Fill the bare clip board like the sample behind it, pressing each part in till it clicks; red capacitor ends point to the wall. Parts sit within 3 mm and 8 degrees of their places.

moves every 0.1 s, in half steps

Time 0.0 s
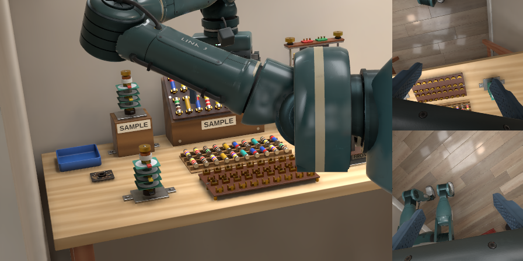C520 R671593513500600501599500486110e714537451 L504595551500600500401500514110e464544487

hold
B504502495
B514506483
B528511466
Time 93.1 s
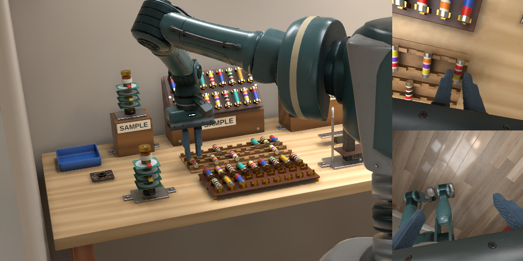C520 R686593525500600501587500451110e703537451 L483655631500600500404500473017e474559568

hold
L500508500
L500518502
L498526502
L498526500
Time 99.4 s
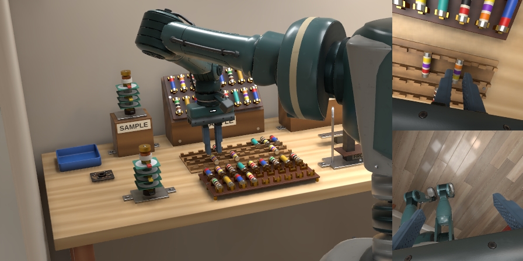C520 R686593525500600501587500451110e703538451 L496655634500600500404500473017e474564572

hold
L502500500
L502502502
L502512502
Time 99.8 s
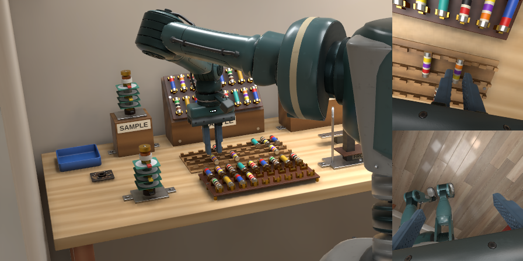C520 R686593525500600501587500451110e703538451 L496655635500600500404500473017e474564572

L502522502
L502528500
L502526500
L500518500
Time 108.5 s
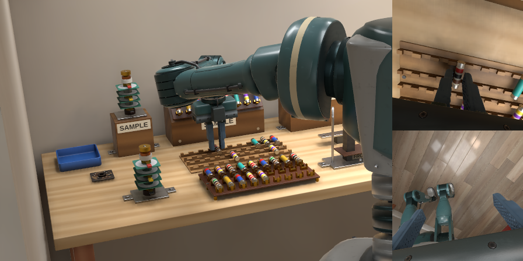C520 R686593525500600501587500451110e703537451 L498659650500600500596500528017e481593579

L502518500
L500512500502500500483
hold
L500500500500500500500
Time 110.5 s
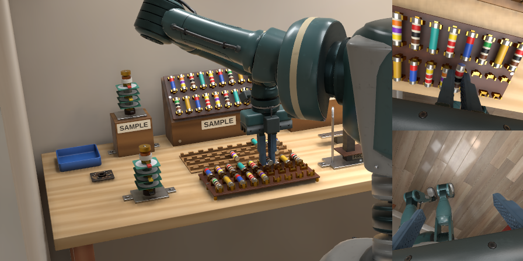C520 R686593525500600501587500451110e703538451 L529652604500600500596500527011e475556570

L524510466
L512512483
L505510492
L500504498
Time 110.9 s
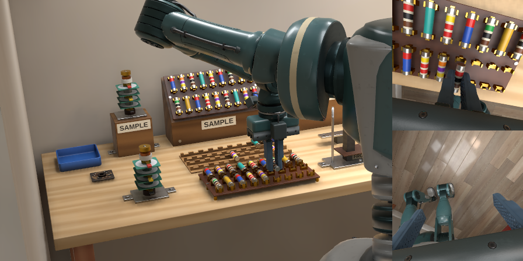C520 R686593525500600501587500451110e703538451 L532653600500600500596500527011e475558570

hold
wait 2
L500510502
L500520502
L500522502
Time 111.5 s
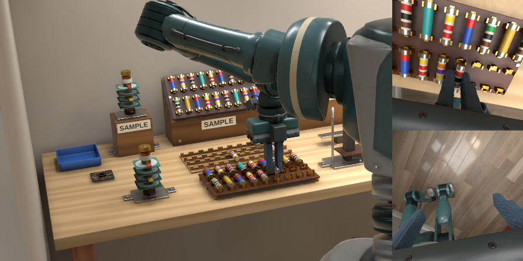C520 R686593525500600501587500451110e703538451 L531656600500600500596500527011e475560571

L500518500
L500520500
L500524500
L500528500
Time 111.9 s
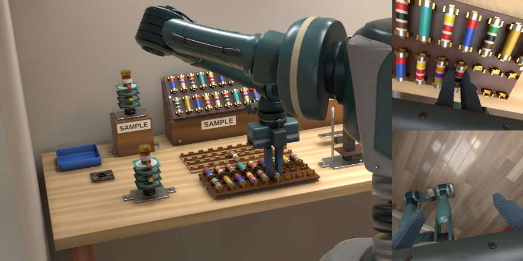C520 R686593524500600501587500451110e703538451 L531658600500600501596500527011e475563572

hold
L500508500
L500498500
L500496500
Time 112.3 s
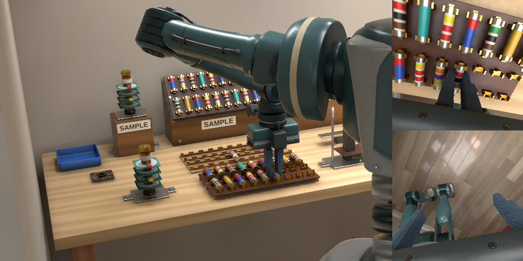C520 R686593525500600501587500451110e703538451 L531659601500600500596500527011e475563572

hold
hold
hold
L500500500
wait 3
L500500500500500500510
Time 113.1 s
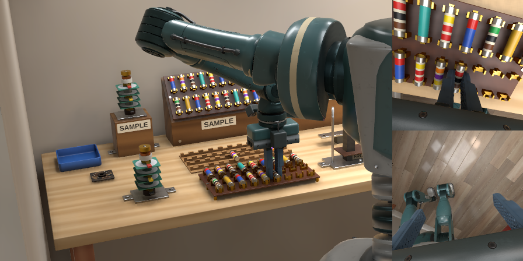C520 R686593525500600501587500451110e703538451 L531659600500600500596500527011e475563572

L500500500500500500506
hold
hold
L500498500
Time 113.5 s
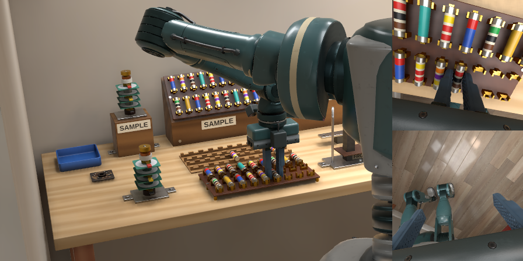C520 R686593525500600501587500451110e703538451 L531659601500600500596500527017e475563572

L500482500
L500464500
L499462510
L497474526
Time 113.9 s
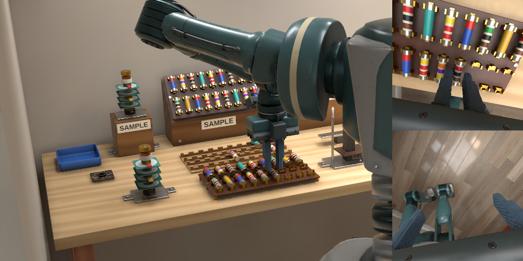C520 R686593525500600501587500451110e703538451 L531653601500600500596500527017e475558570

L494486556
L493492582
L491496602
L490498614500502500500
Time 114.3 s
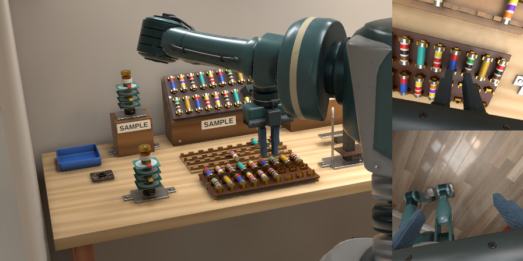C520 R686593525500600501587500451110e703538451 L530650617500600500596500527017e474570573

L487500617
L489500618
L492498614
L492498608
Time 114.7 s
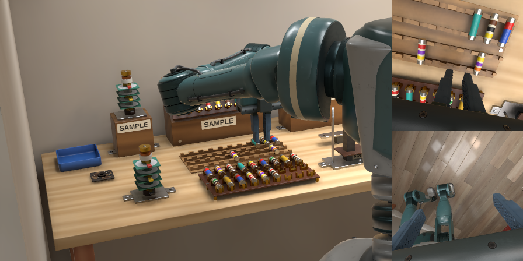C520 R686593525500600501587500451110e703538451 L527651642500600499596500527017e484599581

L492502590
L494508572
L495516548
L497522528
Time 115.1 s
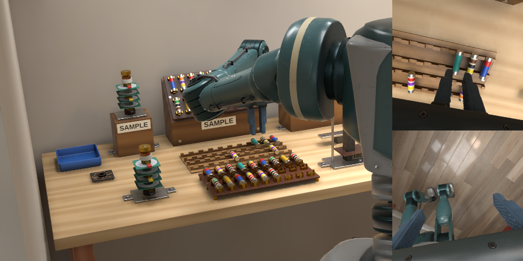C520 R686593525500600501587500451110e703538451 L525653657500600499596500527017e496604589

L499516512502500500500
L500506504
hold
hold
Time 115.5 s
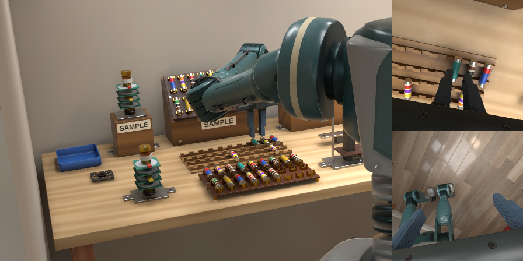C520 R686593525500600501587500451110e703538451 L525655658500600500596500527017e497605589

L496504502
L494508499
L494506499500498500500
L496504500
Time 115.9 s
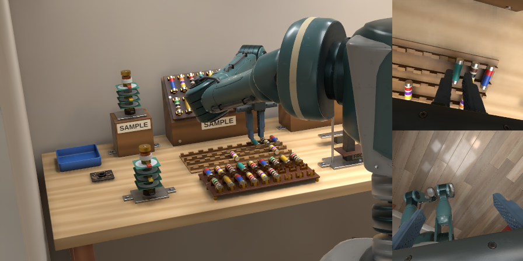C520 R686593525500600501587500451110e703538451 L524656658500600500596500528017e496605589

L496510500
L498516500
L500522500
L502524500
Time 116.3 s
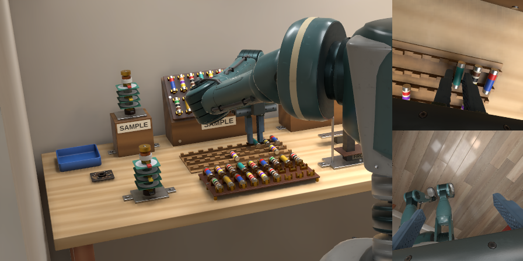C520 R686593525500600501587500451110e703538451 L524660658500600500596500528017e496606589

L502520500
L500512500
L500504500
hold
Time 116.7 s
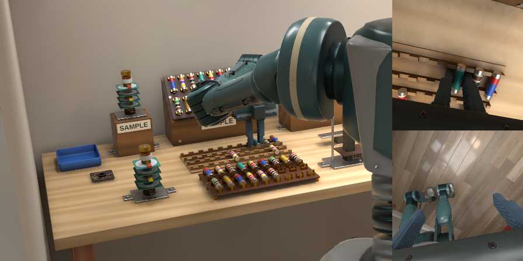C520 R686593525500600501587500451110e703538451 L524662658500600500596500528017e497607588

L500500500500500500483
hold
hold
hold
L500496500
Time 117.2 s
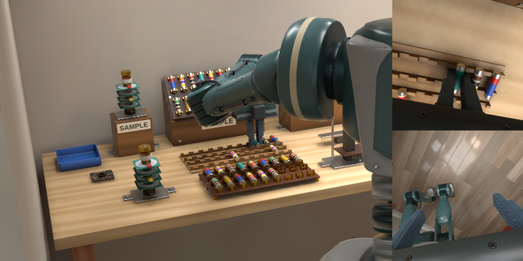C520 R686593525500600501587500451110e703538451 L524662658500600500596500528011e497607588

L500480500
L500462498
L504458486
L507462469
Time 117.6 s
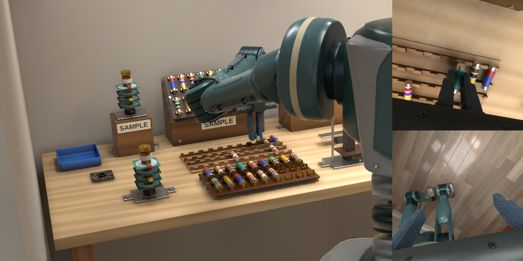C520 R686593525500600501587500451110e703538451 L524656657500600500596500528011e495605588

L512474441
L519484416
L523492398
L526498390
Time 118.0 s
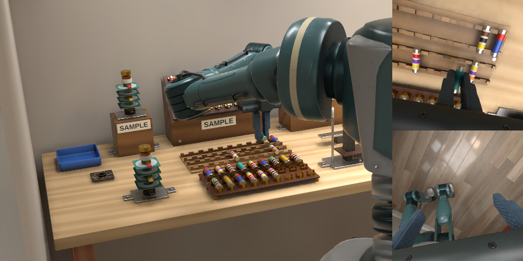C520 R686593525500600501587500451110e703538451 L527651644500600501596500528011e484599580

L527502386
L526502388498500500500
L526502392
L525502398
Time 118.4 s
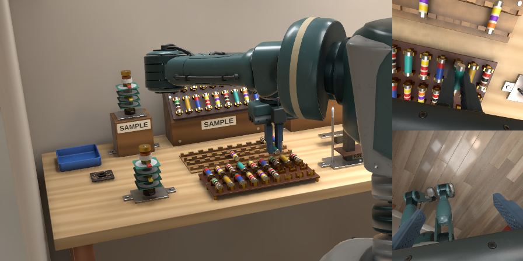C520 R686593525500600501587500451110e703538451 L534651618500600501596500527011e475580574

L521504414e498420496
L515506437e500458496
L508510463
L504514480
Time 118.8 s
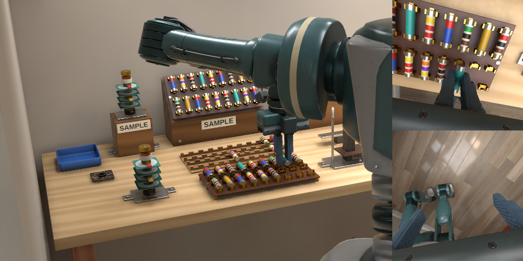C520 R686593525500600501587500451110e703537451 L538652604500600500596500527011e475568573

hold
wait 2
L500500500
L500502500
L500510500
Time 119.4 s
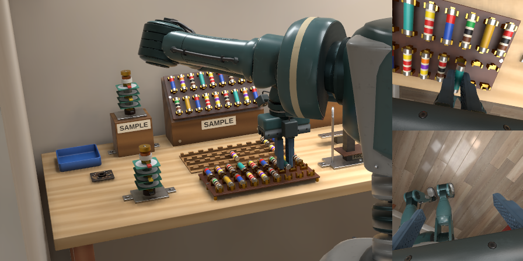C520 R686593525500600501587500451110e703538451 L538654602500600500596500527011e475569573

L500520500
L500522500
L500520502
L502520500
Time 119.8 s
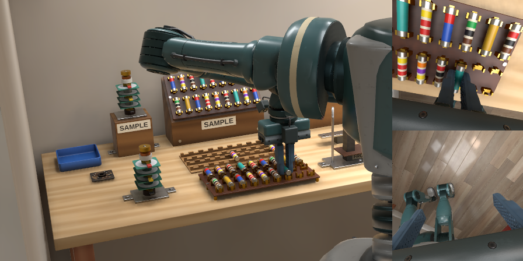C520 R686593525500600501587500451110e703538451 L538657602500600500596500527011e475574574

L500524500
L500524500
hold
L500510500
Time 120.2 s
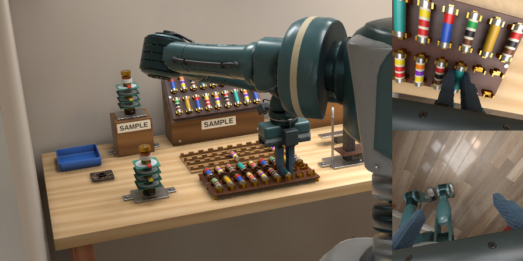C520 R686593524500600501587500451110e703537451 L538659603500600500596500528011e475576574

L500500500
L500498500
hold
hold
hold
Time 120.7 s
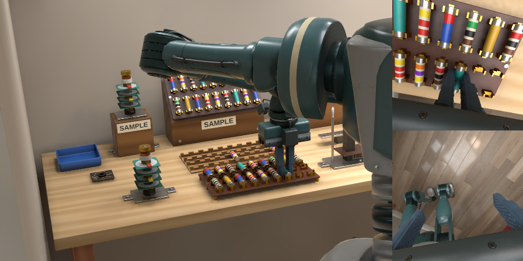C520 R686593525500600501587500451110e703538451 L538659603500600500596500528011e475575574

L500498500500502500510
L500498500500502500506
L500498500500500500500
hold
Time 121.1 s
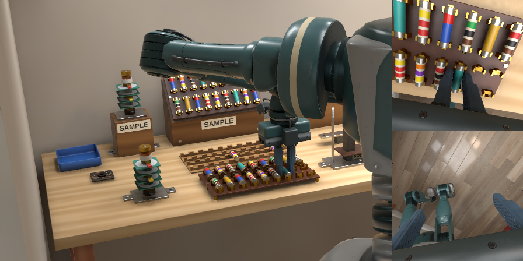C520 R686593525500600501587500451110e703538451 L538658603500600500596500527017e475575574

L500496498
L500480498
L500466502
L498466520
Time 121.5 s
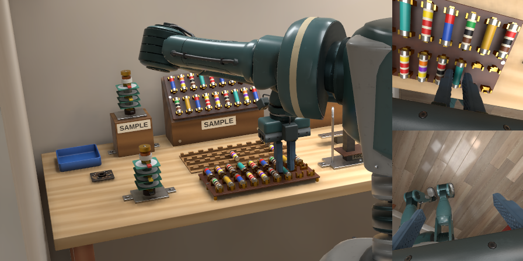C520 R686593525500600501587500451110e703538451 L538655603500600500596500527017e475571573

L497476542
L497488580
L496492612
L494496628
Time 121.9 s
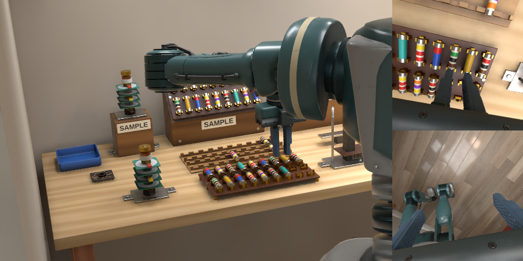C520 R686593525500600501587500451110e703538451 L537651615500600500596500528017e476588575

L496498630500502500500
L498504610
L499510586
L496518554
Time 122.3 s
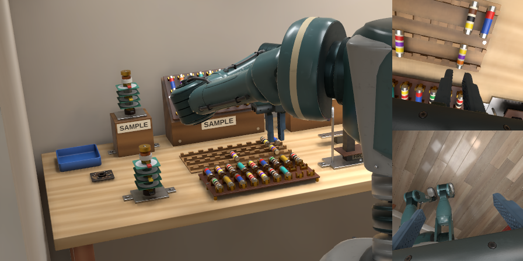C520 R686593525500600501587500451110e703538451 L536652641501600499596500527017e490604584

L497522528
L499516512
L500506504
hold
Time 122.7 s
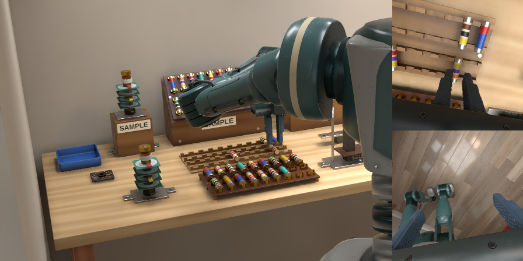C520 R686593525500600501587500451110e703538451 L536655645500600500596500527017e492606585

hold
L498512500
L496524500500498500500
L496530500
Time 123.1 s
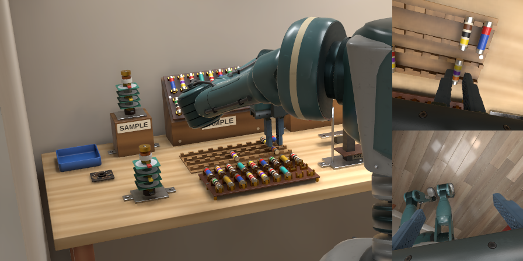C520 R686593525500600501587500451110e703538451 L535657645500600500596500528017e492607584

L498526500
L500518500
L500510500500500500483
hold
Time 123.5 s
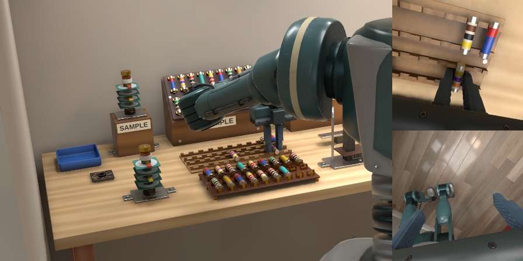C520 R686593525500600501587500451110e703538451 L535661645500600500596500528017e492608584

L500502500
hold
L500498500
L500482500
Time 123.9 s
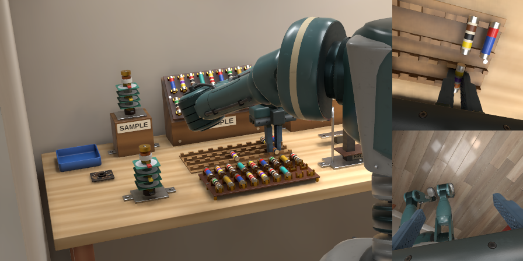C520 R686593525500600501587500451110e703538451 L535661645500600500596500528011e492608584

L500464498500498500500
L501458494500486500500
L504464486500470500500
L505474474500442500500
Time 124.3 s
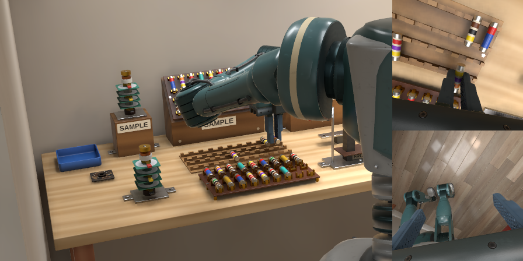C520 R686593525500600501587500451110e703538451 L536653643500600500590500543011e491606584

L508484463500418500500
L511492455498400502500
L511498453498394502500
L511502451498390500500
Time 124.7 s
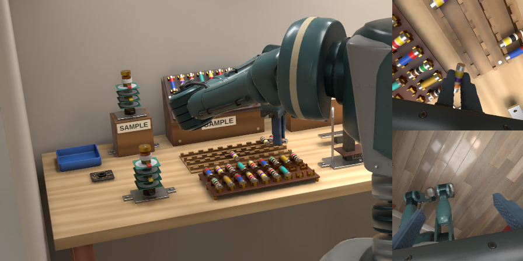C520 R686593525500600501587500451110e703538451 L538652633500600500539500592011e488606580

L512502449500388500500
L511500451500388500500e492522477
L511500451498388500500e490512481
L511502451498388500500e486500482
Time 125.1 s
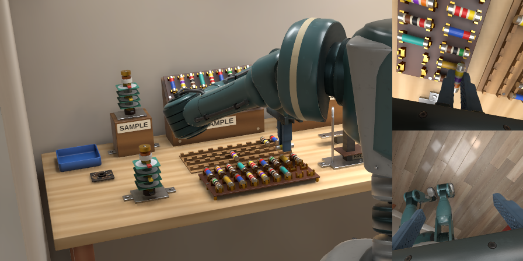C520 R686593525500600501587500451110e703538451 L540652623500600500459500591011e485609575

L511500451500388500500e483488486
L511500451500388500500e485490486
L511500451498390500500e490498485
L511500453498394500500e489492489
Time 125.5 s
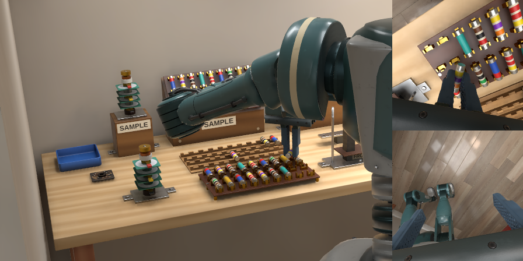C520 R686593525500600501587500451110e703538451 L543651614500600501409500542011e482607572

L511502455498400500500e485476494
L508504465500416500500e488480497
L507506473500436500500
L504510484500460500500
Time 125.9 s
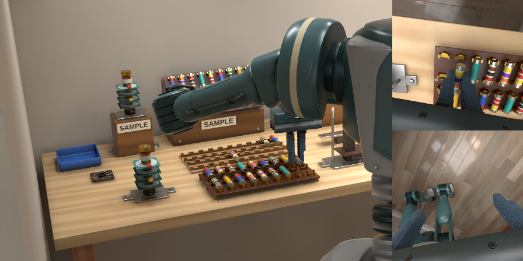C520 R686593525500600501587500451110e703538451 L545652605500600500402500479011e479605571

L503512492498480500500
L500508498
L500502500500498500500
L500500500
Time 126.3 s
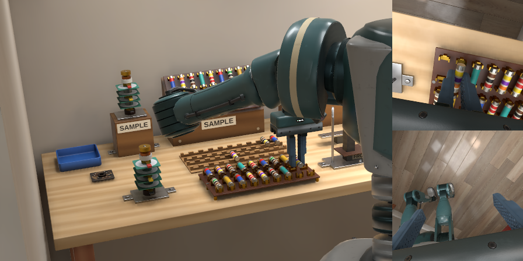C520 R686593525500600501587500451110e703538451 L545654605500600500404500473011e479606570

hold
L500502500
L498508500500498500500
L496516500500496500500
L498518500
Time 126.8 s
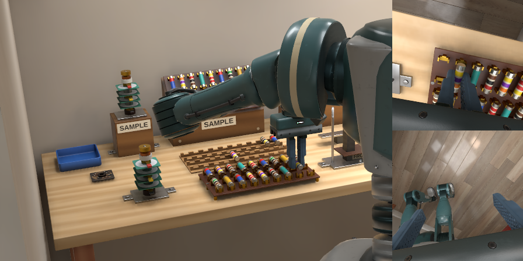C520 R686593525500600501587500451110e703538451 L545656605500600500404500472011e479606569

L500518500
L500522500
L502524500
L500526500
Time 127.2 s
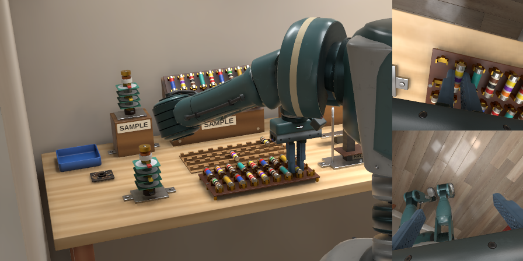C520 R686593524500600501587500451110e703538451 L544658605499600500404500471011e479607569

hold
L500508500
L500498500
L502496498
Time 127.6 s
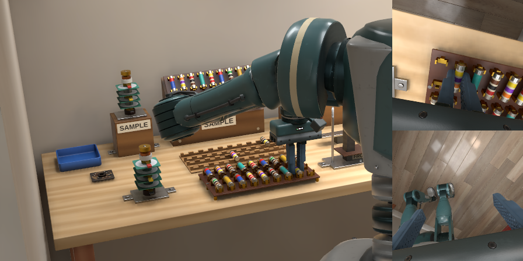C520 R686593525500600501587500451110e703538451 L544659605500600500404500472011e479607568

hold
hold
hold
L500500500500500500500
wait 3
L500500500500500500510
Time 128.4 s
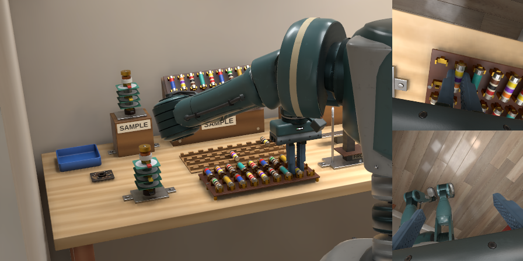C520 R686593525500600501587500451110e703538451 L544659605499600500404500471011e479607568

L500500500500500500506
hold
hold
L500498500
L500482498
